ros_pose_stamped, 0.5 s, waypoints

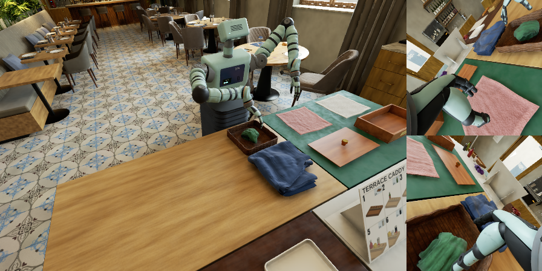R 426 -23 131, -3 -1 -100, 96 30 -3, 81, tips 13 -11 103, 18 86 105, 3 89 105. L 325 361 181, 0 0 -100, -96 29 0, 48, tips 12 -9 105, 18 -70 105, 4 -70 105. Base. Camera 1239 -691 853, -73 29 -62, 41 91 -6
right_pose: {position: {x: 0.4258, y: -0.0229, z: 0.1306}, orientation: {x: -0.594, y: -0.805, z: 0.011, w: 0.007}}
right_gripper: {position: 0.0806}
right_thumb: {thumb_x: 0.0127, thumb_y: -0.0106, thumb_z: 0.1032}
right_index: {index_x: 0.0178, index_y: 0.0858, index_z: 0.1053}
right_middle: {middle_x: 0.0029, middle_y: 0.0895, middle_z: 0.1054}
left_pose: {position: {x: 0.3249, y: 0.3613, z: 0.1812}, orientation: {x: 0.594, y: -0.804, z: 0.000, w: 0.002}}
left_gripper: {position: 0.0482}
left_thumb: {thumb_x: 0.0122, thumb_y: -0.0089, thumb_z: 0.1045}
left_index: {index_x: 0.0177, index_y: -0.0696, index_z: 0.1052}
left_middle: {middle_x: 0.0036, middle_y: -0.0699, middle_z: 0.1053}
base: {forward: 0.0000, left: 0.0000, turn_left: 0.000}

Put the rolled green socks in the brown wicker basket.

right_pose: {position: {x: 0.4255, y: -0.0389, z: 0.1825}, orientation: {x: -0.644, y: -0.764, z: -0.011, w: -0.012}}
right_thumb: {thumb_x: 0.0127, thumb_y: -0.0096, thumb_z: 0.1035}
right_index: {index_x: 0.0180, index_y: 0.0893, index_z: 0.1039}
right_middle: {middle_x: 0.0030, middle_y: 0.0897, middle_z: 0.1054}
left_pose: {position: {x: 0.3248, y: 0.3612, z: 0.1813}, orientation: {x: 0.594, y: -0.804, z: 0.000, w: 0.002}}
left_gripper: {position: 0.0485}
left_thumb: {thumb_x: 0.0123, thumb_y: -0.0087, thumb_z: 0.1045}
left_index: {index_x: 0.0177, index_y: -0.0703, index_z: 0.1052}
left_middle: {middle_x: 0.0037, middle_y: -0.0694, middle_z: 0.1053}
base: {forward: 0.0000, left: 0.0002, turn_left: 0.000}
